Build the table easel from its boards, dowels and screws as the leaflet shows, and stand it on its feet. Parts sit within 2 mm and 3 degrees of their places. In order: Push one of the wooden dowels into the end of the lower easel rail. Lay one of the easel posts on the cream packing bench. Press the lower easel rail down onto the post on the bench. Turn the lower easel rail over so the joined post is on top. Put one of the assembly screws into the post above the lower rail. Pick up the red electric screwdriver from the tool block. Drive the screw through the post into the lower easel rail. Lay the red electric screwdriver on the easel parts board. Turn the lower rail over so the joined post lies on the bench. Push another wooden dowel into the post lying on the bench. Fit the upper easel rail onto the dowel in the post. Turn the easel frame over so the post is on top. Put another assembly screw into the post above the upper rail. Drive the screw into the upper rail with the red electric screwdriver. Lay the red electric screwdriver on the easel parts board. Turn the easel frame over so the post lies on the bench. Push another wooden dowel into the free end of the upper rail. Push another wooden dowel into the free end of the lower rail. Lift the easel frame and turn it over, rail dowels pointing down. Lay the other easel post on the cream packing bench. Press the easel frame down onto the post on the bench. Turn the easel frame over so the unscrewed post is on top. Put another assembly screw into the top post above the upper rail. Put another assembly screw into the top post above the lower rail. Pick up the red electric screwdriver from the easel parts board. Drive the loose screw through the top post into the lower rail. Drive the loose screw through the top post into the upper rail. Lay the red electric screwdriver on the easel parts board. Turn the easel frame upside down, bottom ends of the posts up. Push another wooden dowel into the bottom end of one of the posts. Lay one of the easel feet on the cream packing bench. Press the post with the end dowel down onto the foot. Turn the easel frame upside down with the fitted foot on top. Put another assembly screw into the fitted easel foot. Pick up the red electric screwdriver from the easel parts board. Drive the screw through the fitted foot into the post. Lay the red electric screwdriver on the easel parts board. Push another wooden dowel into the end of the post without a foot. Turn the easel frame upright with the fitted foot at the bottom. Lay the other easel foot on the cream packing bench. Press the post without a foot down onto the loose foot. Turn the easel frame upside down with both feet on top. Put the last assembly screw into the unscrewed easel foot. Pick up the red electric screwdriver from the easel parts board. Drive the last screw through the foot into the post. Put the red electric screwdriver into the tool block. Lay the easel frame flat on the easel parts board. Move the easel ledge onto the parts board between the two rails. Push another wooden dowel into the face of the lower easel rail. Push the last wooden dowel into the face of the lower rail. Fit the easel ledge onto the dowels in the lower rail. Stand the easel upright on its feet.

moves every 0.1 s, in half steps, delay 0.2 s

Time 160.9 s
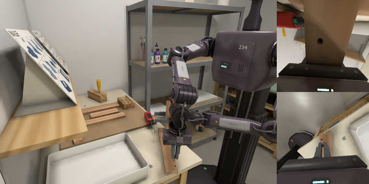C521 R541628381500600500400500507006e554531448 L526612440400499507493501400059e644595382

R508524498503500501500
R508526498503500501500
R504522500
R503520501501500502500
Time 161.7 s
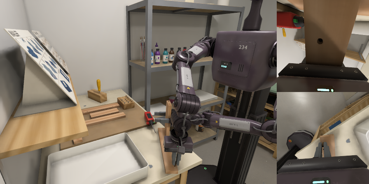C521 R543636380499600503400499507006e560536443 L526612440400499507493501400059e644595382

hold
hold
hold
R500506500500500500514
R500504500
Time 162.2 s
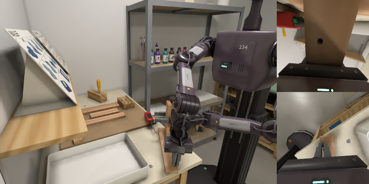C521 R543636380499600503400499507006e561537443 L526612440400499507493501400059e644595382

R500502500
hold
hold
R504496503
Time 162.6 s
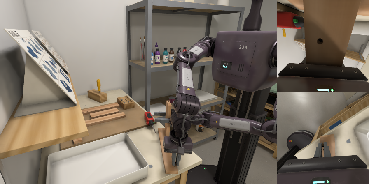C521 R542637380500600503400499507019e561537443 L525612440400500507493501400059e644595382

R504490503
R501484502
R503480501
R502480504
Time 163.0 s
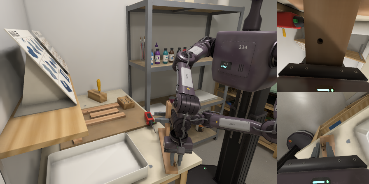C521 R542635380499600503400499507020e560536443 L526612440400499507493501400059e644595382

R502484504
hold
hold
R502498504500500500480
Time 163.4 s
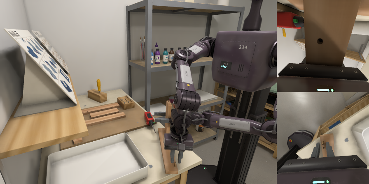C521 R543632380499600503400499507020e559534444 L526612440400500507493501400059e644595382

hold
hold
hold
hold
hold
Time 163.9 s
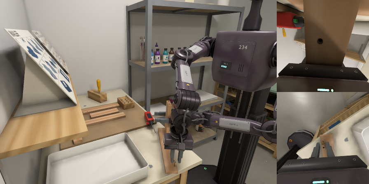C521 R542632380499600503400499507009e558534444 L526612440400500507493501400059e644595382

hold
R503500501
R503504501
R501508502
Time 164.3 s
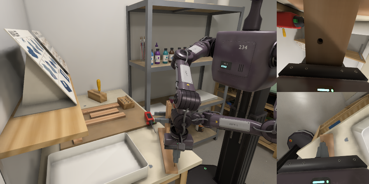C521 R543632380499600503400499507000e559534444 L526612440400500507493501400059e644595382

R502510504
R502514504
R502516504
R501520502
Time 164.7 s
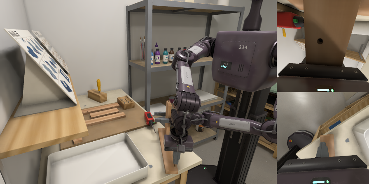C521 R543634380499600503400499507000e560535443 L526612440400499507493501400059e644595382

R501528502
R501528502
R501528502
hold
